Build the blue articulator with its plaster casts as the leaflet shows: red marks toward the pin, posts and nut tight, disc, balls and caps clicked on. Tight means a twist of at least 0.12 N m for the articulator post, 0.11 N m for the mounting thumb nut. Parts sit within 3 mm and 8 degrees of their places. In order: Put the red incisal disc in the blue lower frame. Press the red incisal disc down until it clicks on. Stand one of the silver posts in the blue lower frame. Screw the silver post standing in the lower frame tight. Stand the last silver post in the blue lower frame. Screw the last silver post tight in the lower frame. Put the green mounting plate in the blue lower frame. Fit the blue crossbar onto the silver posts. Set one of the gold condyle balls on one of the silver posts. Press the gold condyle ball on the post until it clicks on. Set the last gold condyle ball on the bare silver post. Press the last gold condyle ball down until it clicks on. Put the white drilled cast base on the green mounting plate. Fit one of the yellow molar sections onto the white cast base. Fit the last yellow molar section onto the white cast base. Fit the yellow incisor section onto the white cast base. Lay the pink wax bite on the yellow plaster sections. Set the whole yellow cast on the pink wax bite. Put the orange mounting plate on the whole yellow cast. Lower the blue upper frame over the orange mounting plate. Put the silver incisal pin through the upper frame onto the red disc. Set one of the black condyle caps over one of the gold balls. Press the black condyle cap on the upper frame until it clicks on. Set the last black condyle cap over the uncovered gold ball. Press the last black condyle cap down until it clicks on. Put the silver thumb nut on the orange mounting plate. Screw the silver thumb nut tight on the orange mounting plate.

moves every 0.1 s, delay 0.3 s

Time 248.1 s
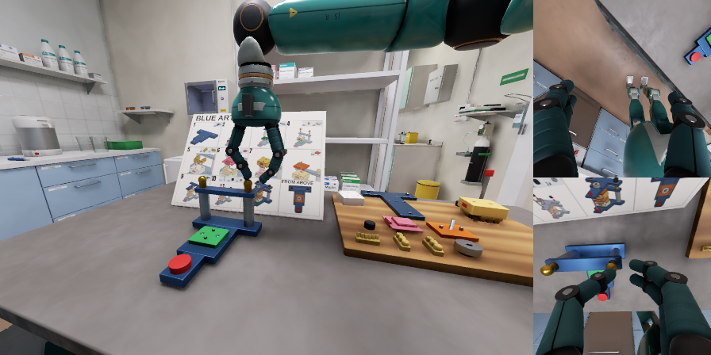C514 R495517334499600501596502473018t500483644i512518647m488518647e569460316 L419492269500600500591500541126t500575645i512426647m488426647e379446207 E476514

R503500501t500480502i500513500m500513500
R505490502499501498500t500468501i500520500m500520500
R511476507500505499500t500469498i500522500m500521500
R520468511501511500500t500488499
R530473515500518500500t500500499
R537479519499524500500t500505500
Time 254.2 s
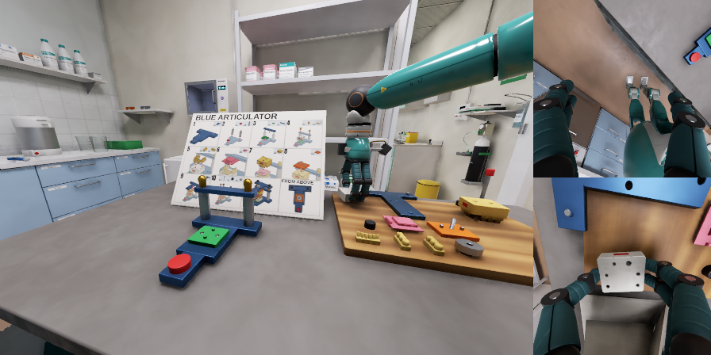C514 R560537368501600500494500400055t500464645i512536647m488536647e600465307 L419491269500600500591500541126t500575645i512426647m488426647e379446207 E476514

R500445500e496478498
R500445501
R499446500500500500500
R494453497500495500500
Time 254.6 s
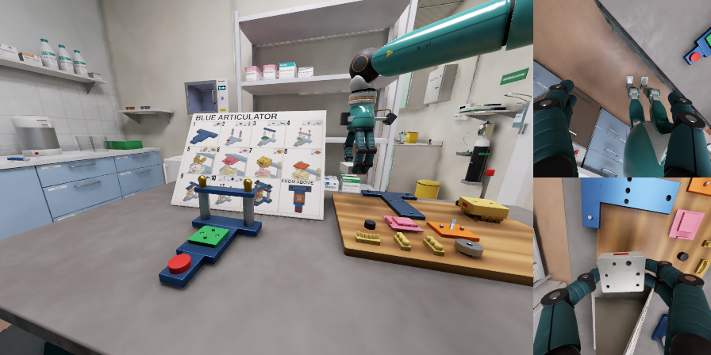C514 R560516368501600500494500400055t500464645i512536647m488536647e601457305 L419491269500600500591500541126t500575645i512426647m488426647e379446207 E476514

R489463494500489500500
R486479493500480499500
R483493492500471500500
R481502490500467500500
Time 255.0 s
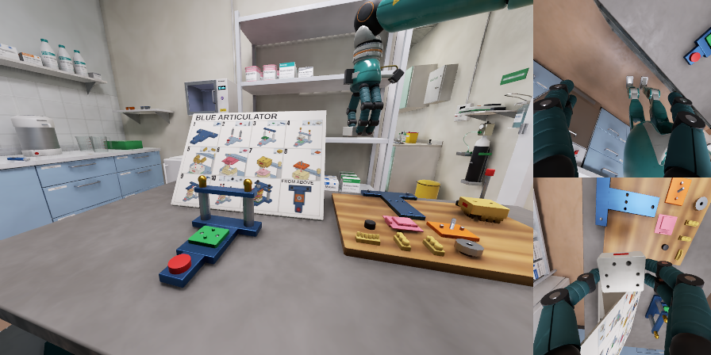C514 R559493367500600500496500400055t500464645i512536647m488536647e598449305 L419491269500600500591500541126t500575645i512426647m488426647e379446207 E476514

R480506489500466500500
R478507488500466500500
R478507488500467500500
R478508488500467500500e496501502
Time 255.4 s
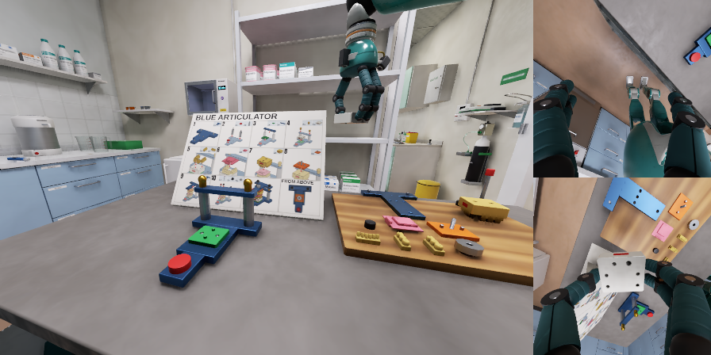C514 R551488364501600501536500407055t500464645i512536647m488536647e596448306 L419491269500600500591500541126t500575645i512426647m488426647e379446207 E476514

R478507488499466500500e493499503
R478507488499466500500
R478508488500467501500
R478507488500467501500
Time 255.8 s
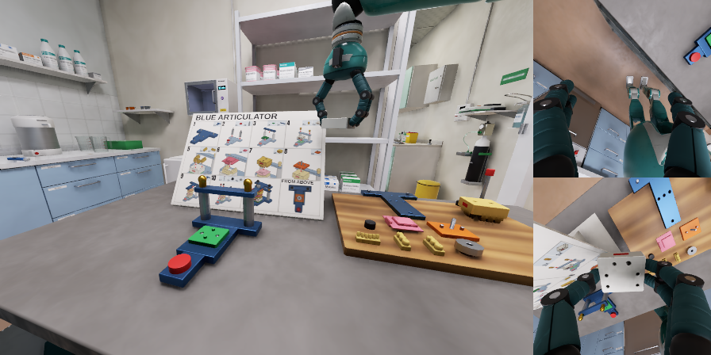C514 R542491358501600501577500437055t500464645i512536647m488536647e594449307 L419491269500600500591500541126t500575645i512426647m488426647e379446207 E476514

R478507489500467500500
R478507489500467500500
R478507488500466500500
R478507488500466500500
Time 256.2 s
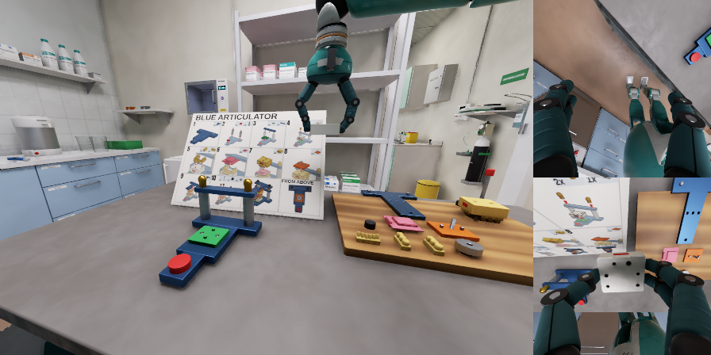C514 R532495353500600500599500484055t500464645i512536647m488536647e591450309 L419491269500600500591500541126t500575645i512426647m488426647e379446207 E476514

R479507488500467500500
R479507488500467501500
R478507488499467500500
R478508489500467500500e486501504
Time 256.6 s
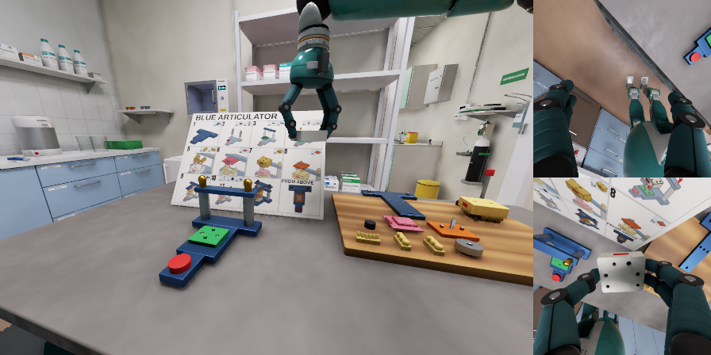C514 R522498348500600500594500535055t500464645i512536647m488536647e586452311 L419491269500600500591500541126t500575645i512426647m488426647e379446207 E476514

R478507489500466500500e486502504
R478506488500466500500e485504504
R478507488500467500500
R478507488500467500500
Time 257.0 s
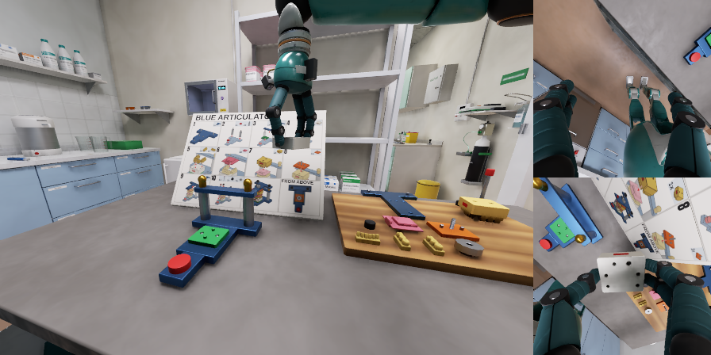C514 R512502343500600500564500576055t500464645i512536647m488536647e580454313 L419491269500600500591500541126t500575645i512426647m488426647e379446207 E476514

R478508488500466500500
R478507488500466501500
R479507489500467501500
R479508489500467500500
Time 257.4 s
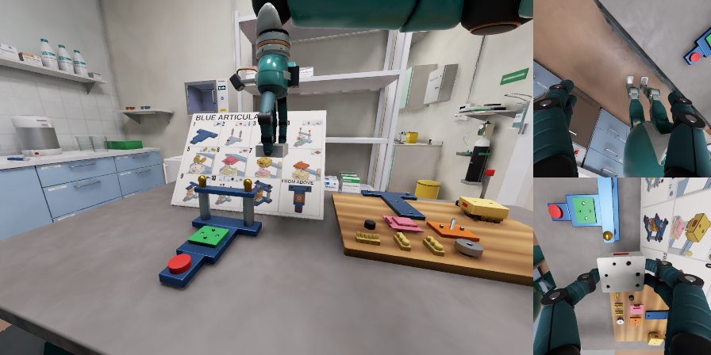C514 R502505338501600500518500598055t500464645i512536647m488536647e573456315 L419491269500600500591500541126t500575645i512426647m488426647e379446207 E476514

R478507488500467500500
R478507488500467500500
R478507489501466500500
R479508489501466500500
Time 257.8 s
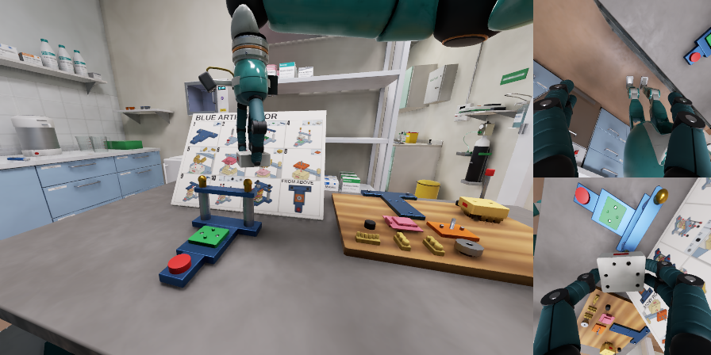C514 R493508332500600500467500594055t500464645i512536647m488536647e565459316 L419491269500600500591500541126t500575645i512426647m488426647e379446207 E476514

R481507490500467500500
R485508492500467500500
R488512493500469501500
R488527493500480501500e490511500
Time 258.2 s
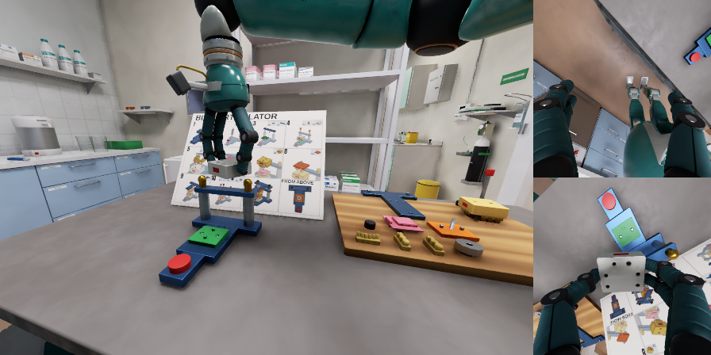C514 R483512327501600501424500565055t500464645i512536647m488536647e556462316 L419491269500600500591500541126t500575645i512426647m488426647e379446207 E476514

R488540493500493500500
R492540496
R497532499
R500521500
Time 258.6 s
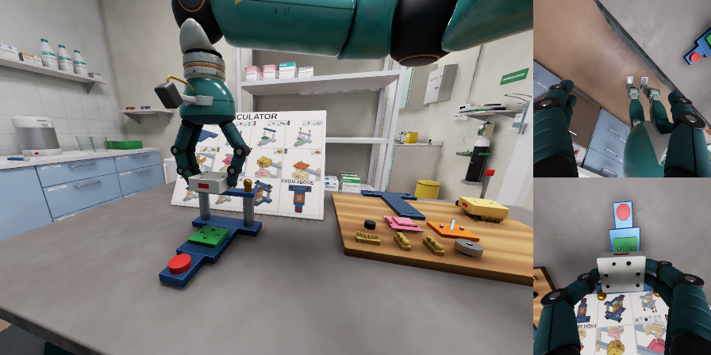C514 R477519324500600501404500528055t500464645i512536647m488536647e551465316 L419491269500600500591500541126t500575645i512426647m488426647e379446207 E476514

R501512500
R501506500
R500503500
hold
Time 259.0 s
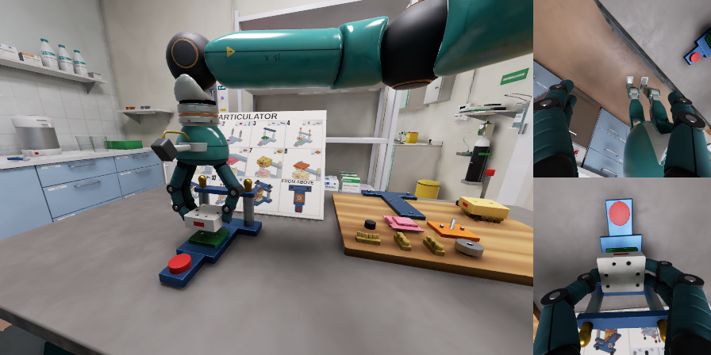C514 R475533323500600501404500527055t500464645i512536647m488536647e549473316 L419491269500600500591500541126t500575645i512426647m488426647e379446207 E476514

hold
hold
hold
R500500500
hold
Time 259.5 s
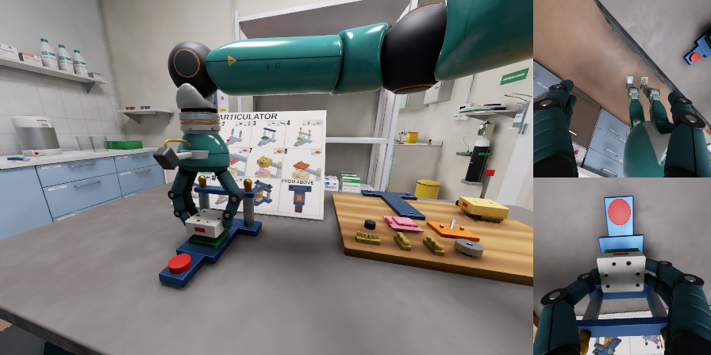C514 R475535323500600501404500527055t500464645i512536647m488536647e549474316 L419491269500600500591500541126t500575645i512426647m488426647e379446207 E476514

hold
R500500499
R499502499
R499503499499499500500
R500503499
R500504500
R500505500
R500504500
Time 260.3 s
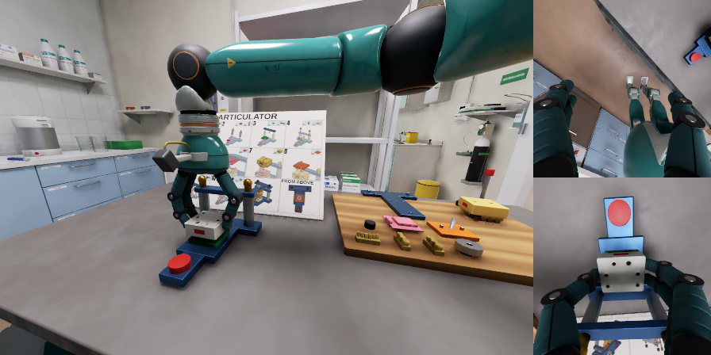C514 R474536323500600500404500527055t500464645i512536647m488536647e549474316 L419491269500600500591500541126t500575645i512426647m488426647e379446207 E476514

R500503500
R500502500
hold
hold
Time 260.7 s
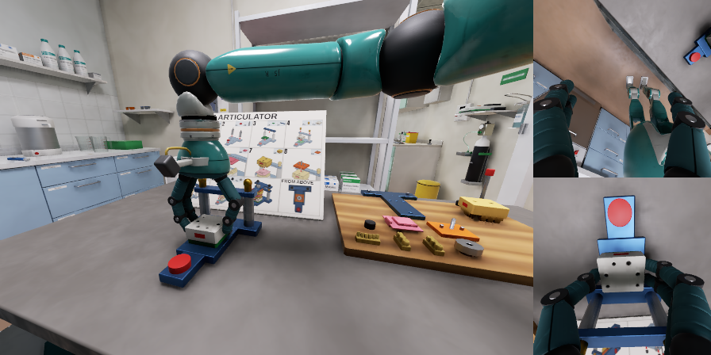C514 R474538323500600500404500527055t500464645i512536647m488536647e549475316 L419491269500600500591500541126t500575645i512426647m488426647e379446207 E476514

Rt500506499i500495499m500495499
R500501500500501500500t500499500i500499500m500499500
Rt500498500i500502500m500502500
R500500500t500498500i500503500m500503500
R500498500t500497500i500504500m500504500
R500496500t500496500i500504500m500504500
